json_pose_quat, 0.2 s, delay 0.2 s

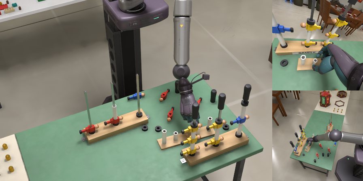R 708 24 85, 17 29 -94, 86 -50 0, 20, tips 15 23 124, 16 71 125, 6 44 74, -10 40 66, -22 39 59. Base. Camera 1781 -709 1464, -68 28 -68, 41 91 -4
{"arm": {"position": [0.708, 0.024, 0.085], "rotation": [0.086, -0.854, -0.491, -0.149], "gripper": 0.020, "thumb": [0.015, 0.023, 0.124], "index": [0.016, 0.071, 0.125], "middle": [0.006, 0.044, 0.074], "ring": [-0.010, 0.040, 0.066], "little": [-0.022, 0.039, 0.059]}, "base": [0.000, 0.000, 0.000]}

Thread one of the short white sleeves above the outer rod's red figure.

{"arm": {"position": [0.716, 0.018, 0.071], "thumb": [0.015, 0.022, 0.124], "index": [0.015, 0.071, 0.125], "middle": [0.006, 0.044, 0.075], "little": [-0.021, 0.039, 0.059]}}
